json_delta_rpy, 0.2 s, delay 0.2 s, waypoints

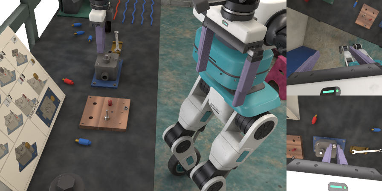R 450 -261 96, 0 0 -100, -54 -84 0, 19. L 370 310 305, 0 0 -100, 0 -100 0, 128. Base. Camera 802 740 727, -37 -68 -63, -90 44 6

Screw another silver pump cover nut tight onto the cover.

{"right": {"position": {"x": -0.2, "y": 0.1, "z": -6.2}, "rotation": {"roll": -0.3, "pitch": 0.1, "yaw": 45.4}}, "left": {"position": {"x": -0.3, "y": -0.2, "z": -0.4}}}
